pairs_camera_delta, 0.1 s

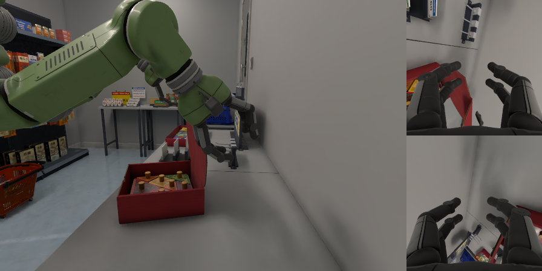R 66 12 440, 60 66 46, -74 67 0, 48, tips 18 -32 147, 18 32 147, -18 32 147, -18 -32 147. L -76 -137 777, 73 66 18, 67 -74 -2, 48, tips 18 32 147, 18 -32 147, -18 -32 147, -18 32 147. Base. Camera 1083, 1 -97 -23

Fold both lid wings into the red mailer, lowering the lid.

R: position x=+0 y=+0 z=+0 grip=+1 thumb thumb_x=+0 thumb_y=+0 thumb_z=+0 index index_x=+0 index_y=+0 index_z=+0 middle middle_x=+0 middle_y=+0 middle_z=+0 ring ring_x=+0 ring_y=+0 ring_z=+0 | L: position x=+23 y=+16 z=+32 rotation rx=-1.7 ry=+1.1 rz=+1.7 grip=+1 thumb thumb_x=+0 thumb_y=+0 thumb_z=+0 index index_x=+0 index_y=+0 index_z=+0 middle middle_x=+0 middle_y=+0 middle_z=+0 ring ring_x=+0 ring_y=+0 ring_z=+0 | base forward=+0 left=+0 turn_left=+0.0
